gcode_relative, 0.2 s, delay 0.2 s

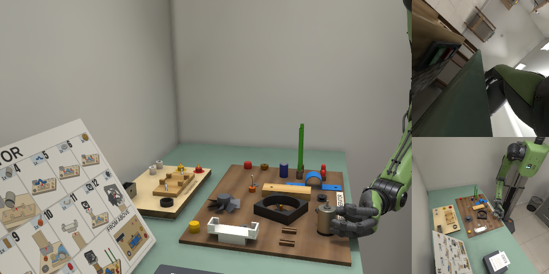R 389 -215 42, 80 -58 12, 58 81 0, 54, tips 15 12 125, 23 81 125, 7 81 125, -10 40 67. Base. Camera 1067 146 428, -65 -71 -27, -73 69 -3

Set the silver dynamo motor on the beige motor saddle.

G91 G1 X0.0 Y0.0 Z0.0 A0.0 B0.0 C0.0 S43.8
M100 (thumb) 0.0 1.0 0.0
M100 (index) 0.0 -1.0 0.0
M100 (middle) 0.0 -1.6 -0.7
